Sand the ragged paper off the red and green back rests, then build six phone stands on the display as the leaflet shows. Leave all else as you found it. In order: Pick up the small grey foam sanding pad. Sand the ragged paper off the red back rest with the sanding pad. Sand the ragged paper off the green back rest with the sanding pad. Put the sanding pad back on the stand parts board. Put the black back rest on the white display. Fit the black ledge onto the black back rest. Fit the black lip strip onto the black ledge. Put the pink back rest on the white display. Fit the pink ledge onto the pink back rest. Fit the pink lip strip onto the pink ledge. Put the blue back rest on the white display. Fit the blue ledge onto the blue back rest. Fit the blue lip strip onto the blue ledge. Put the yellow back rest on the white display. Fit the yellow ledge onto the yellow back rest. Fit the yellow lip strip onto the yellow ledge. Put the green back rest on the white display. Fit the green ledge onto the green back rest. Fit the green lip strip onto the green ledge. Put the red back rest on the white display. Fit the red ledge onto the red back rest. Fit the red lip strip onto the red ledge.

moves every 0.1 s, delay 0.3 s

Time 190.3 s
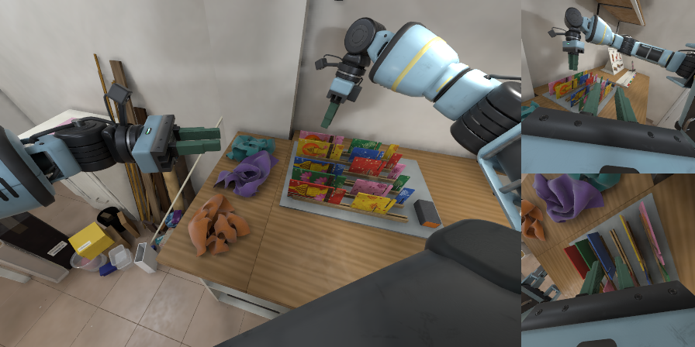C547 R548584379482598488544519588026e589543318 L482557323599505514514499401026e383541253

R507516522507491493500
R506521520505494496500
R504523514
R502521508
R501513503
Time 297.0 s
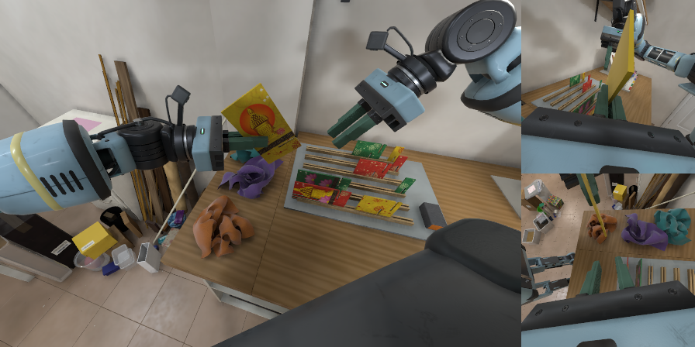C547 R538563328441581497501505600026e630545288 L502559325599505514514499401003e394543263

R537530499499506483500
R537530498499506482500
R537528498499506483500
R534526498499507483500
R529523499499506483500
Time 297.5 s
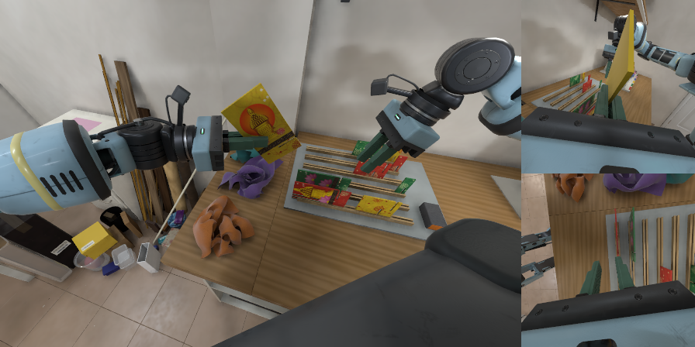C547 R559580327471596500514504599026e634544280 L502559325599505514514499401003e394543263

R523523499499504487500
R518525499499503492500
R513525499
R507523499
R502514500
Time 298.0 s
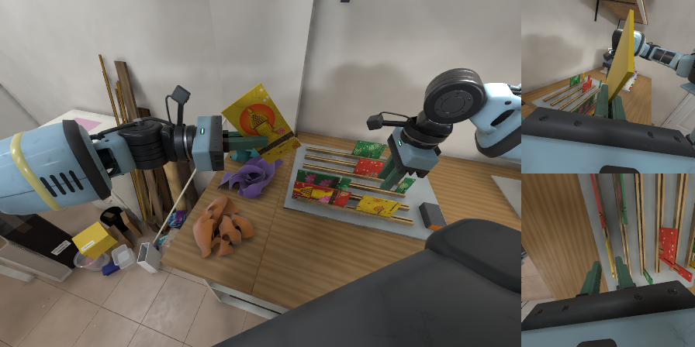C547 R575594326498600500525501597026e636545278 L502559325599505514514499401003e394543263

hold
hold
hold
R499507499
R498514498501500500500
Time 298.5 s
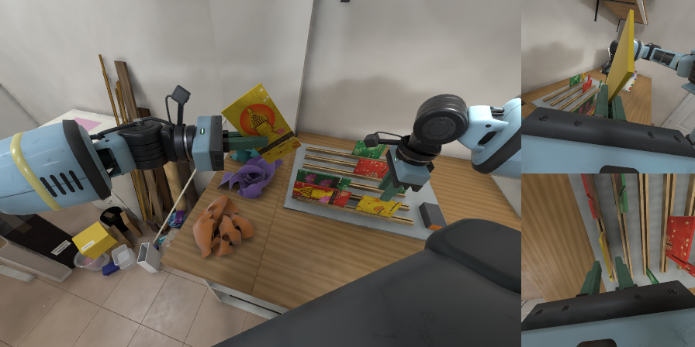C547 R578602326500600500526500597026e636545277 L502559325599505514514499401003e394543263

R498517498
R499518499
R499517500
R500514500
R500508500
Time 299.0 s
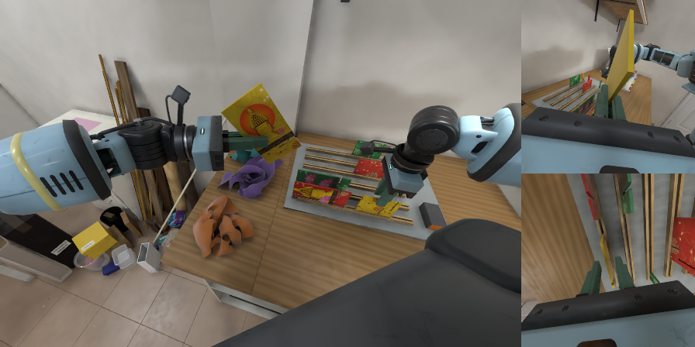C547 R577609325500600501526499597026e636546277 L502559325599505514514499401003e394543263

L500500500
hold
R500500499500500500474
hold
R500500500
hold
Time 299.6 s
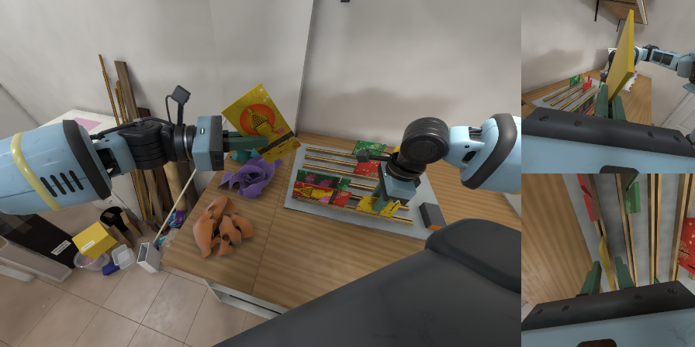C547 R577613325500600501526499597026e636546277 L502559325599505514514499401003e394543263

hold
hold
R500490501
R500478501
R501468501
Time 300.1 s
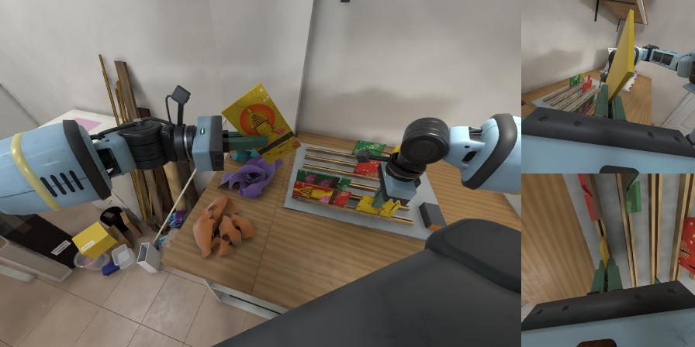C547 R577613325500600501526500597003e636546277 L502559325599505514514499401003e394543263

R501460501
R498454501
R495453501499500500500
R492459502497503502500
R488468503495506504500
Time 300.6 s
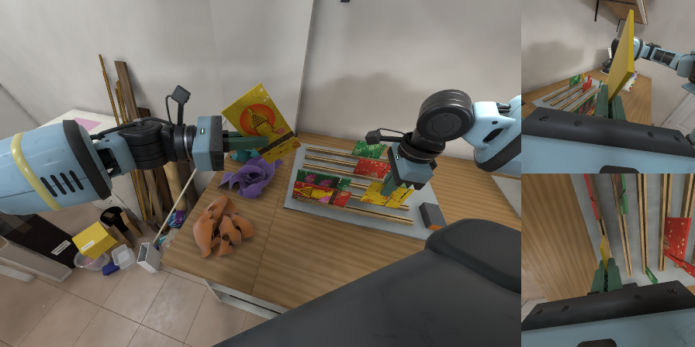C547 R577594326500600501526499597003e636544277 L502559325599505514514499401003e394543263

R488478502494509507500
R488484502493512509500
R487486502492513509500
R486485502491512509500
R484485503491512510500
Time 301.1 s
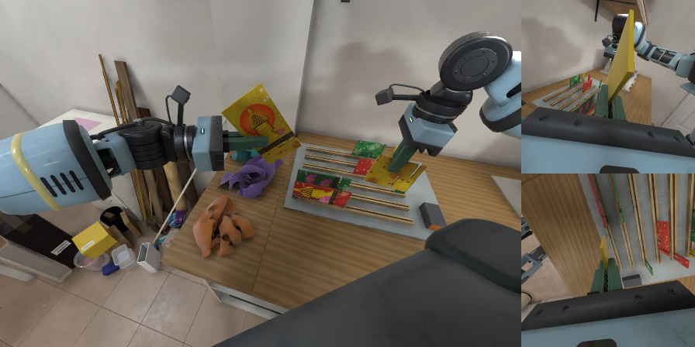C547 R571578327489599493539511592003e633545283 L502559325599505514514499401003e394543263

R483485503492513510500
R483484503492513509500
R483484504492512509500
R482484504492513510500
R483484504492513509500e498497503
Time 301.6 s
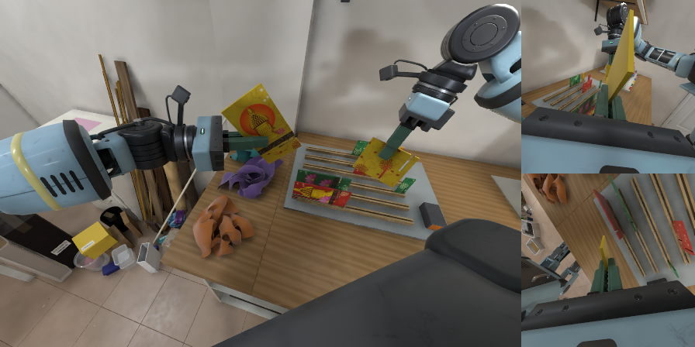C547 R562569328469593482555533576003e630546288 L502559325599505514514499401003e394543263

R483484504492512509500
R483484505492512510500
R483484505492513510500
R483483505492513510500
R483483505492513509500
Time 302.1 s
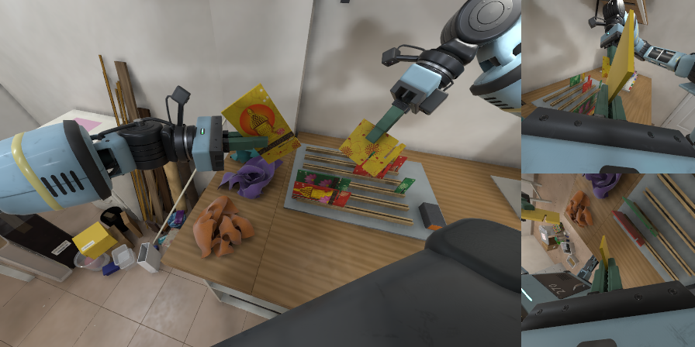C547 R553561331448582478563555555003e628546291 L502559325599505514514499401003e394544263

R483483505492513509500
R483483505492513510500
R485485505492512510500
R487488505492512510500
R488491504492512509500
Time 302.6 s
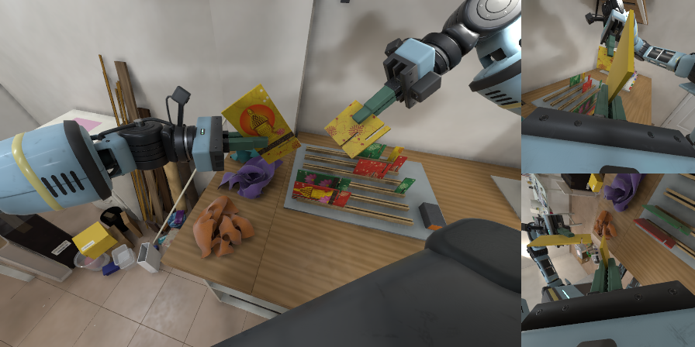C547 R543551333429568481562573529003e627546291 L502559325599505514514499401003e394544263

R484493502494509507500
R479496501497505504500
R477502501
R480507500500501500500
R489506499
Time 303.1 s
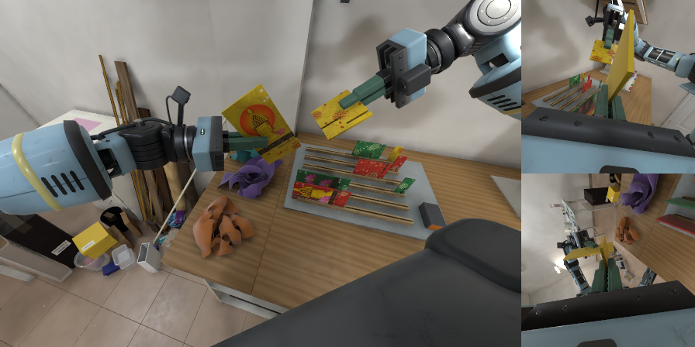C547 R534546335418555488555583509003e627547291 L502559325599505514514499401003e394544263

R497502499
hold
hold
R494504499499500501500
R488508498
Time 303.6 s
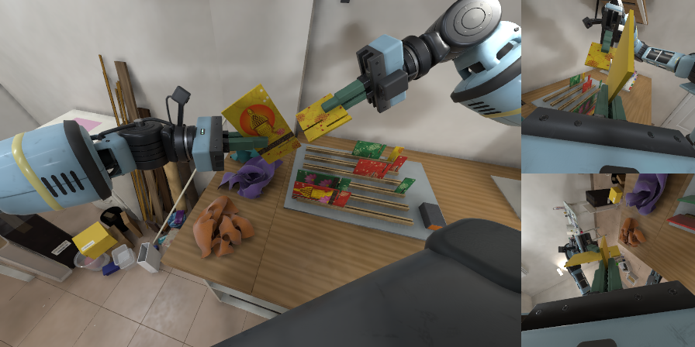C547 R529548335417555489555583508003e625548293 L502559325599505514514499401003e394544263

R485510498
R485510498500501500500
R486510498
R488508498e497500504
R493504499
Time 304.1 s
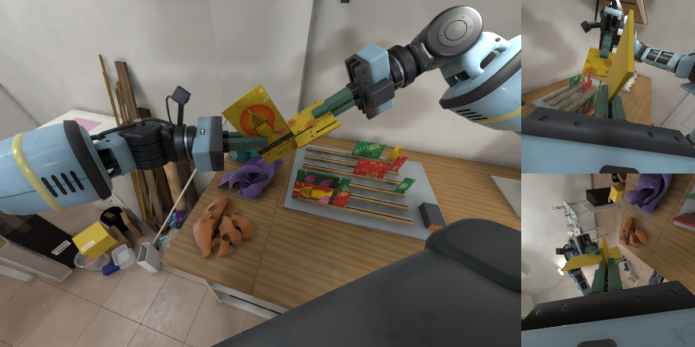C547 R523552334417554488554584507003e624550295 L502559325599505514514499401003e394544263

hold
hold
hold
R496503500
R492505499
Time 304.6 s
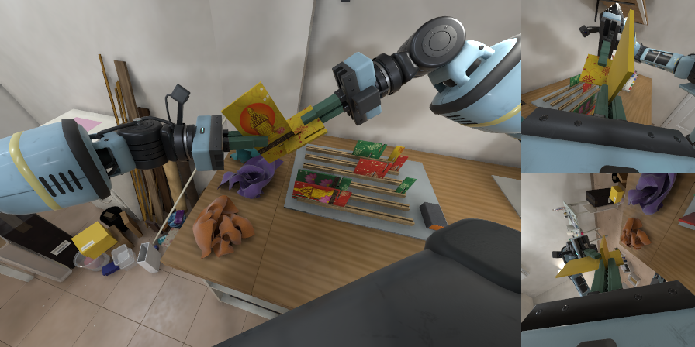C547 R520554334417554489554584507003e623550296 L502558325599505514514499401003e394543263

R491506499
R492506499
hold
hold
R500500500
hold
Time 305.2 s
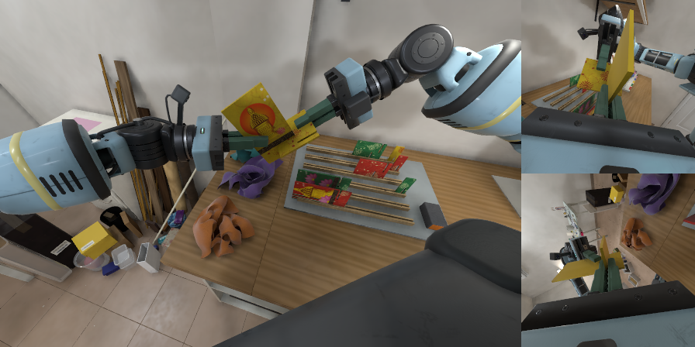C547 R516557333417554489554584507003e621551298 L502558325599505514514499401003e394543263

R499501500
R494504499
R488508498
R486509498
R487508498
R489507498
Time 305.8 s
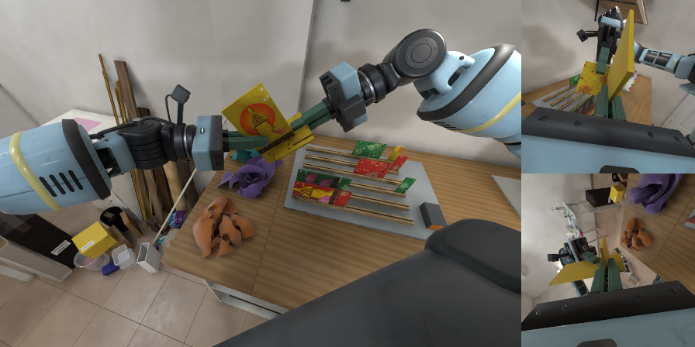C547 R513559333417554489554584507003e620552299 L502558325599505514514499401003e394543263

R492505499
R496503499
hold
hold
hold
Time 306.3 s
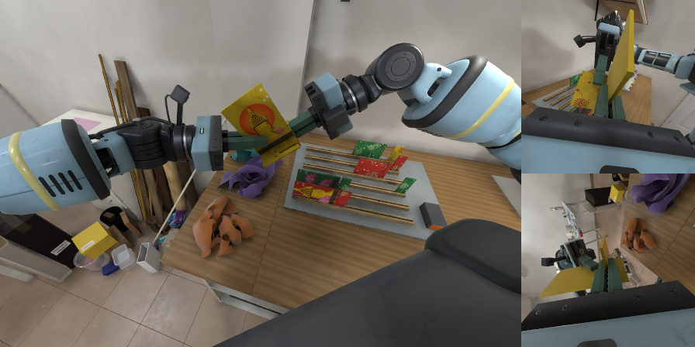C547 R508562332417554489554584507003e617554301 L501559325599505513514499401003e394543263

R502499500
R504497500
R504497500
hold
hold
hold
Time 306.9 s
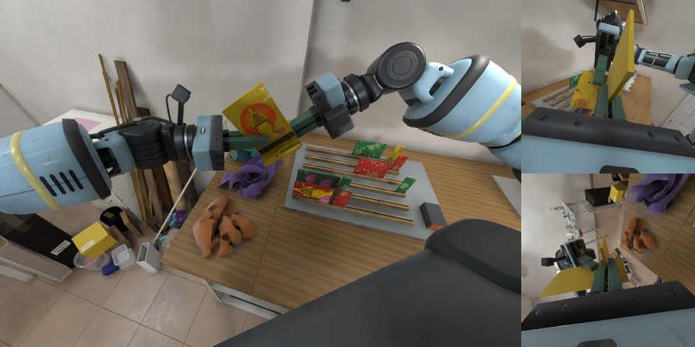C547 R509561332417555489554584507003e618553301 L502558325599505513513499401003e394543263

R501499501500500500523
hold
hold
hold
R506496500
R516489502
